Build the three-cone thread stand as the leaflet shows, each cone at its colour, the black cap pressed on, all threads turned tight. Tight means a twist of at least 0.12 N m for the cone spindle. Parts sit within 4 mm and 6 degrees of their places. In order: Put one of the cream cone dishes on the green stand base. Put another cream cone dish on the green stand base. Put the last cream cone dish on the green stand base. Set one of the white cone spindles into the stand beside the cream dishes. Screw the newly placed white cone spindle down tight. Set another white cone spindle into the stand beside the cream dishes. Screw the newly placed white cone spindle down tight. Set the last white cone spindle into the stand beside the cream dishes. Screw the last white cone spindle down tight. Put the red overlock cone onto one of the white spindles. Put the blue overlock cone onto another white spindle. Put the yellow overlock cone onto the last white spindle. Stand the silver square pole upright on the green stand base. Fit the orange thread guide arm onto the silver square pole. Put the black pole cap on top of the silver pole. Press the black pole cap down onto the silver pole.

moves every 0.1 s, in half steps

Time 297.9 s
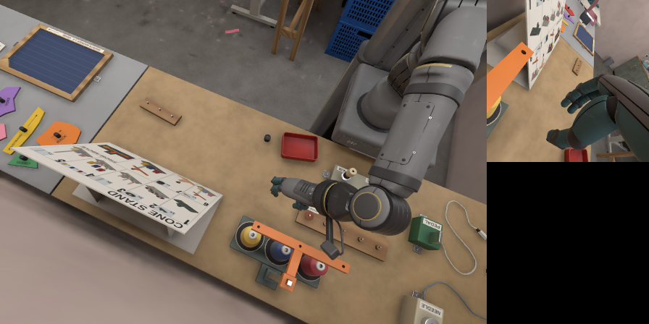C569 R532634279500600501422499562037t512515604i518564606m503564606e587562332

R497578620500528500500
R497578620498530500500
R500578619500530500500
R500578619500530500500
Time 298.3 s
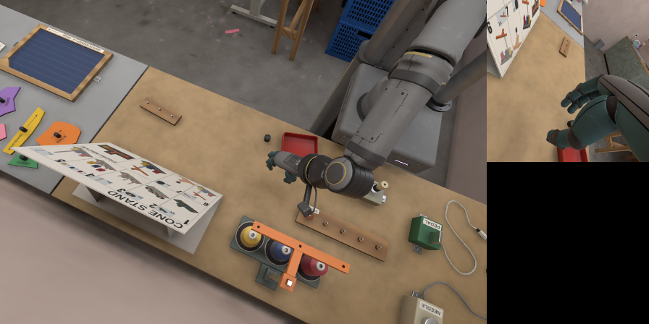C569 R532648301500600501434500575037t512515604i518564606m503564606e588559337

R498578618500528500500
R498578618500528500500
R498580618500528500500
R500578619500528500500
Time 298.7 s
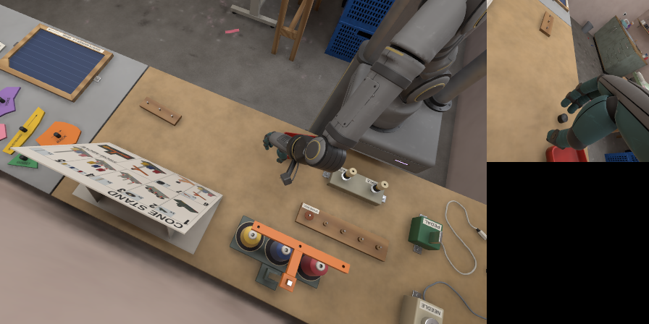C569 R531659318500600500445500584037t512515604i518564606m503564606e586560340

R498578616500528500500
R498574610500526502500
R498562592500522502500
R500548572500518502500
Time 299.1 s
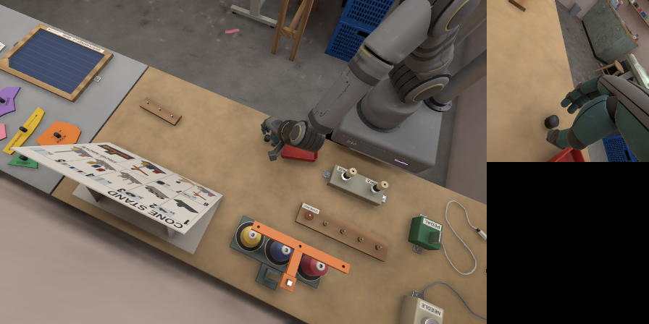C569 R531673338500600500460500592037t512515604i518564606m503564606e580563342

R501528544
R500514522500506500500
R499504508
hold
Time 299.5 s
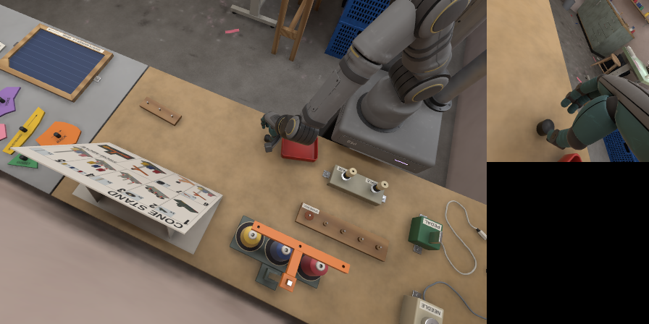C569 R531677344499600500465500593037t512515604i518564606m503564606e578564343

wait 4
R500498498
hold
R500500496
hold
R498500498
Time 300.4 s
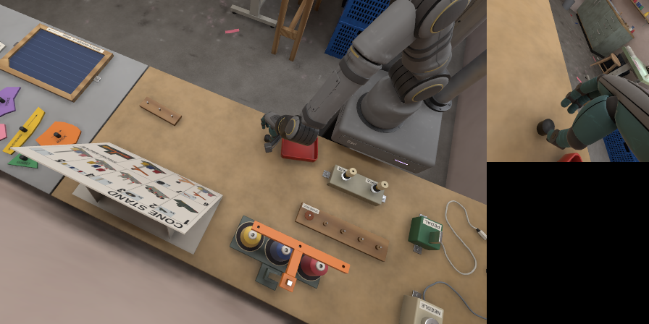C569 R531677344499600500465500594037t512515604i518564606m503564606e578564343

hold
hold
R502516500
R504534502
R504546502500500498500
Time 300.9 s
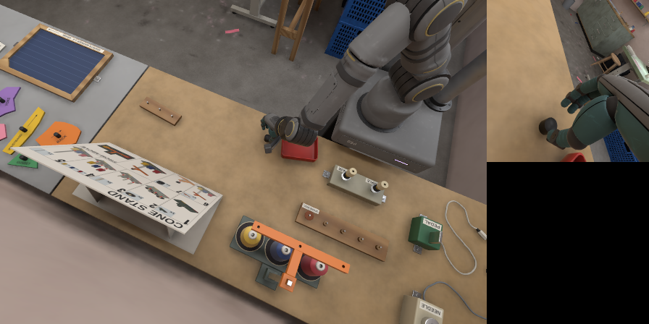C569 R532680344500600500465500594037t512515604i518564606m503564606e577565343

R504546500
R502540500
R502532500
R500520500
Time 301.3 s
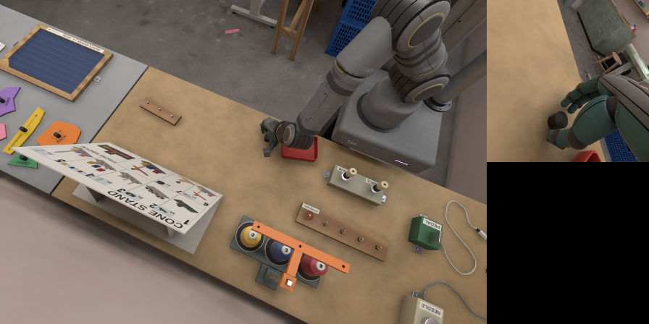C569 R532686344500600500465500594037t512515604i518564606m503564606e572569341

hold
hold
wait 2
Rt500506500i500494500m500493500
Rt500511500m500489500
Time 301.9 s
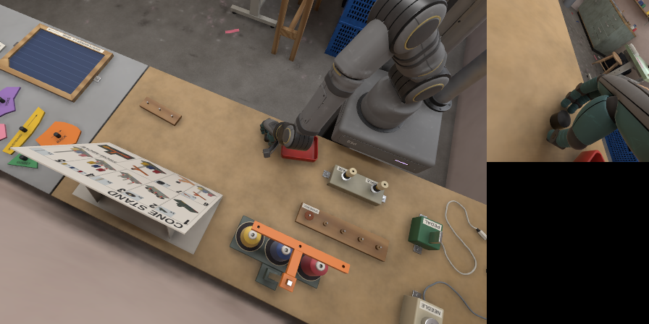C569 R532687344500600500465500594035t513516604i518563606m503563606e572570341

Rt500505500i500494500m500494500
Rt500504500i500494500m500494499
Rt500502499i500496499
Rt501515496i499490497m500493498
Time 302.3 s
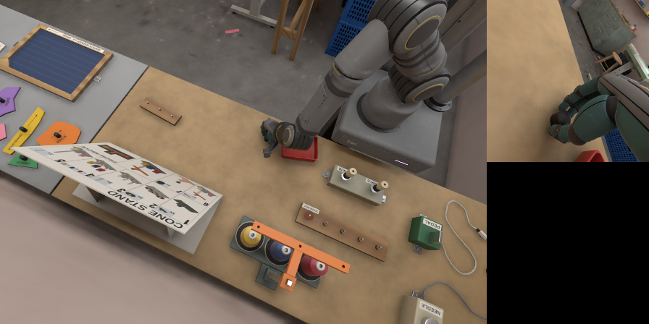C569 R532687344500600500465500594021t513522605i518556606m503555605e572570341

Rt500503500i500498500m500499500
Rt501508498i500493499m500497499
Rt502518494i499487496m500493497
Rt502522491i499484494m500492496
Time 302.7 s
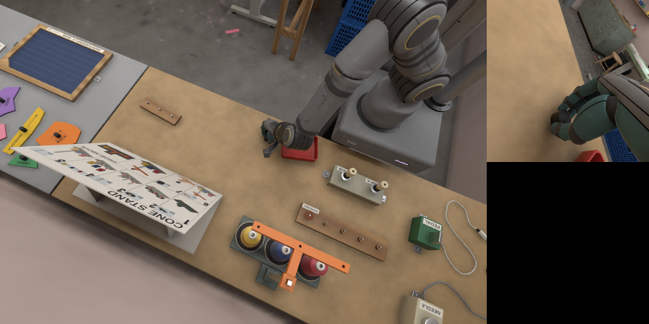C569 R532687344500600500465500594015t513525604i518553605m503553605e572570341

R500492498t501514495i499490496m500495498
R500476498t501508498i500494498m501497499
R503456486500494500500t500507498i500495498
R510438465500484500500t500507498m501498499
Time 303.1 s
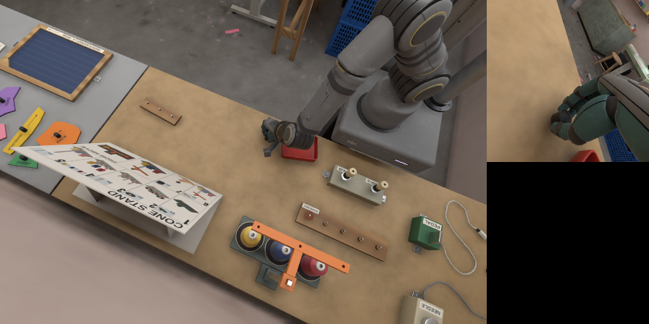C569 R532685344500600500465500594014t513525604i518552605m503553605e574568341

R516426439500472500500t500506498i500496499
R523416416500464500500
R524410402500458500500t500507498
R523408396502456500500t501510498i499494498m500496499
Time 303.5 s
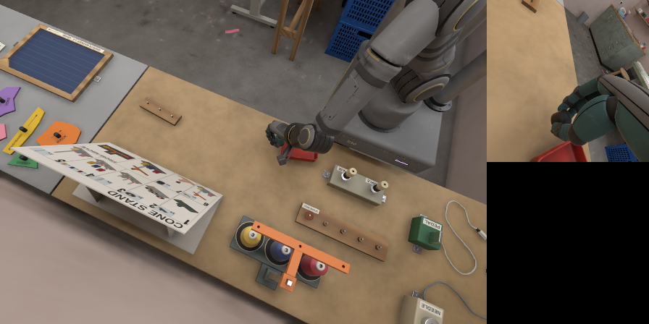C569 R535673334500600500451500587015t513525604i518552605m504553605e585560341

R520410391500454500500t501512497i499492498
R518410391500454500500t501513496i499491497m500495498
R514410389500454500500
R510410388500456500500t501510497i499493497m500496498
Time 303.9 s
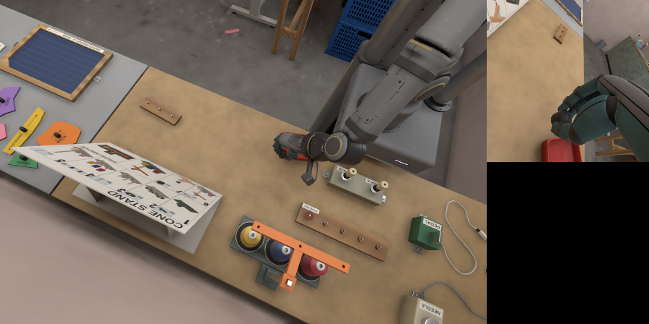C569 R538659317500600500430500572014t513526604i518552605m503553605e595555341

R506412386500456498500t500505498i500496498m500498499
R504414386500458498500i500497499
R500416383500458500500t500507498i500496499
R496416383500458500500t501511497i499494498m500496499
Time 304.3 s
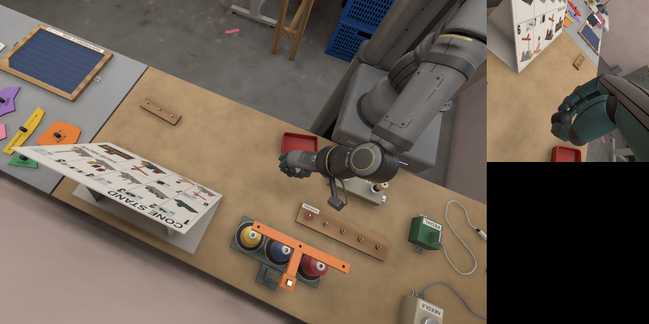C569 R539643296500600500414500551015t513525603i518552605m503553605e600554341

R494416383500458500500t501513497i499492498
R490418384500460500500t501514496i499491497m500495498
R486420382498460500500t501510497i500493498m501496498
R482422381498462500500t501511496i500492497m501495498
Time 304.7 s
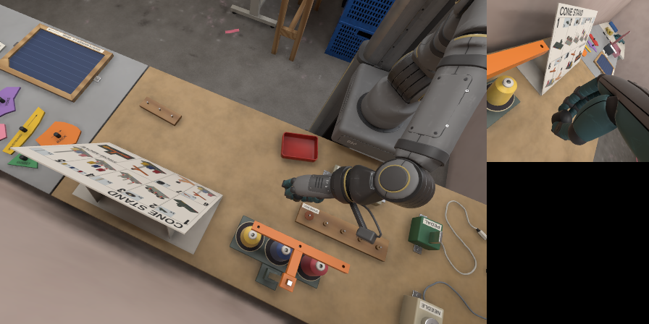C569 R538629277500600501404500529014t513526604i518552605m503553605e597556338

R480422381498462500500
R476424381500462500500t501513496i499491497
R474426381500462502500t501514496
R472428380498462502500t501515495i499491497m500494498
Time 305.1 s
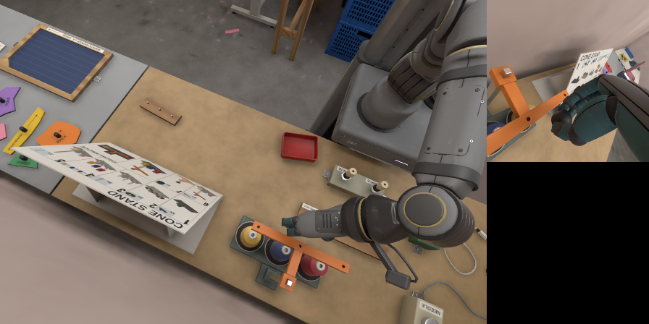C569 R534617258500600501400500508014t513526603i518552605m504553605e590561330

R472450384498464502500t501516495i499489497
R471488392498468500500t501515495i500490497
R477526415498474500500
R486550446t501513496i500491497
